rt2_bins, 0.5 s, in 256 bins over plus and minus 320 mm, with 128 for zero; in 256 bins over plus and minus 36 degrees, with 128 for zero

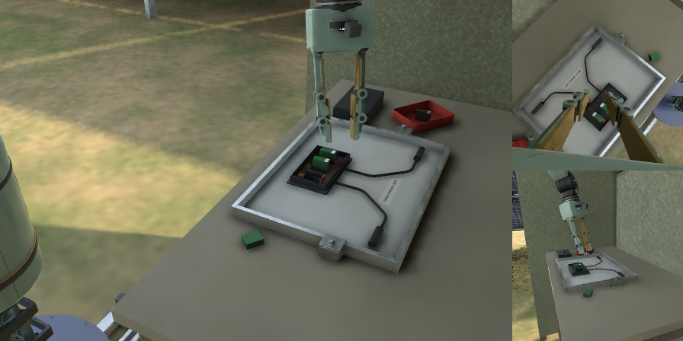R 473 -684 126, -20 -18 -96, -55 84 -4, 45. Base. Camera -409 -972 635, 73 40 -56, 48 -88 -1

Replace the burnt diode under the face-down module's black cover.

0 70 145 128 114 152 172 190 128 128 128
